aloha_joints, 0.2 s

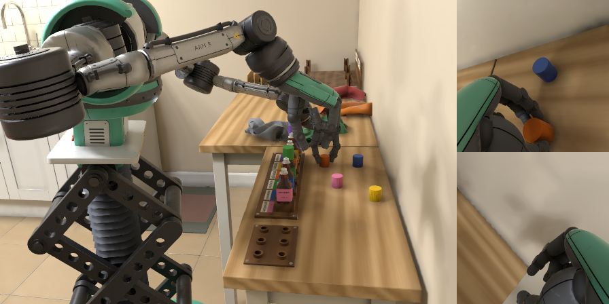R joints 104 100 -93 136 70 -65 41, 404 -330 253, 0 1 -100, 100 0 0, 11, tips 15 29 124, 15 65 126, 6 44 74, -10 40 66, -21 39 60. L joints 52 33 -66 91 20 -74 71, 566 137 26, -1 0 -100, -97 -26 0, 23, tips 15 -27 124, 24 -64 126, 6 -66 125, -10 -41 62, -21 -39 56. Torso joints 264. Camera 199 -1050 524, 7 93 -35, 99 -10 -7
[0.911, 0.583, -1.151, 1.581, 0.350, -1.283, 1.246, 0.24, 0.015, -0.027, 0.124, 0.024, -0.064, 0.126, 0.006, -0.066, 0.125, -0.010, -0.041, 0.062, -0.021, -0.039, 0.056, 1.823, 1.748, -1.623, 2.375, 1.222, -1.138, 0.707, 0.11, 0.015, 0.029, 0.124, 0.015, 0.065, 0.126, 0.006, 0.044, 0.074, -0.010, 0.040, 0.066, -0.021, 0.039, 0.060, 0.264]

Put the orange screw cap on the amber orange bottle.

[0.919, 0.589, -1.144, 1.599, 0.360, -1.302, 1.239, 0.08, 0.016, -0.033, 0.124, 0.023, -0.062, 0.125, 0.006, -0.064, 0.125, -0.010, -0.041, 0.062, -0.021, -0.039, 0.057, 1.823, 1.749, -1.623, 2.375, 1.222, -1.138, 0.707, 0.11, 0.015, 0.029, 0.124, 0.015, 0.065, 0.125, 0.006, 0.044, 0.074, -0.010, 0.040, 0.066, -0.021, 0.039, 0.060, 0.264]
